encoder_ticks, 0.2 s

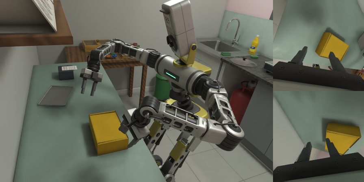R joints 101 65 -94 110 95 -57 133, 501 -214 184, 44 40 -80, -89 7 -45, 46. L joints 85 51 -71 96 100 -82 47, 493 175 180, 15 -42 -90, 0 -91 42, 70. Torso joints 349. Base. Camera 830 683 742, -51 -70 -49, -83 55 7
3201,2790,975,3294,3128,1394,3562,46,3020,2631,1235,3146,3187,1120,2587,70,349,0,0,2048

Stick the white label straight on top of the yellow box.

3201,2821,983,3281,3163,1346,3429,56,3021,2630,1235,3147,3186,1120,2589,70,349,0,0,2048
